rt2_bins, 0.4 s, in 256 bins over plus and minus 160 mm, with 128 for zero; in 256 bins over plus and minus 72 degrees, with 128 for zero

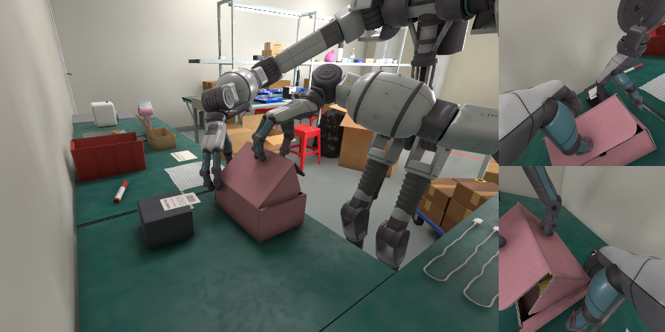R 735 -102 83, -13 16 -98, 74 67 1, 100, tips 21 -2 153, 30 118 154, 5 119 155. L 639 5 172, 27 2 -96, -96 -7 -27, 58, tips 21 -19 154, 30 -97 154, 6 -97 155. Camera 1018 537 402, -47 -80 -38, -87 50 1

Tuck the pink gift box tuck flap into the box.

0 128 128 128 128 128 128 41 128 128 128 128 128 128 128 128 128 138 129 116 128 124 128 131 128 128 127 128 128 128 128 128 128
